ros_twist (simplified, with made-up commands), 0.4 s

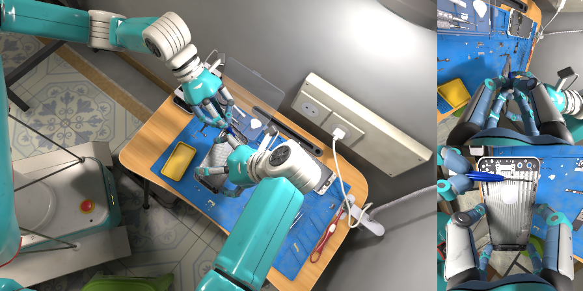R 571 -143 129, -39 41 -82, -13 -91 -39, 96, tips 0 -55 124, 53 0 124, 0 54 123, -56 0 124. L 602 -55 161, 37 -62 -69, 91 8 42, 3, tips 0 8 123, 8 0 123, 0 -8 123, -9 0 123. Base. Camera 474 -329 785, 15 33 -93, 95 -30 5

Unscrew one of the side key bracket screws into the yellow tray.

right_twist: {linear: {x: 0.000, y: 0.000, z: 0.000}, angular: {x: 0.00, y: 0.00, z: 0.00}}
right_gripper: {position: 0.081}
right_thumb: {thumb_x: 0.000, thumb_y: 0.000, thumb_z: 0.000}
right_index: {index_x: 0.000, index_y: 0.000, index_z: 0.000}
right_middle: {middle_x: 0.000, middle_y: 0.000, middle_z: 0.000}
right_ring: {ring_x: 0.000, ring_y: 0.000, ring_z: 0.000}
left_twist: {linear: {x: 0.002, y: -0.003, z: 0.003}, angular: {x: -0.88, y: 1.32, z: 1.54}}
left_gripper: {position: 0.000}
left_thumb: {thumb_x: 0.000, thumb_y: 0.000, thumb_z: 0.000}
left_index: {index_x: 0.000, index_y: 0.000, index_z: 0.000}
left_middle: {middle_x: 0.000, middle_y: 0.000, middle_z: 0.000}
left_ring: {ring_x: 0.000, ring_y: 0.000, ring_z: 0.000}
cmd_vel: {linear: {x: 0.000, y: 0.000}, angular: {z: 0.000}}
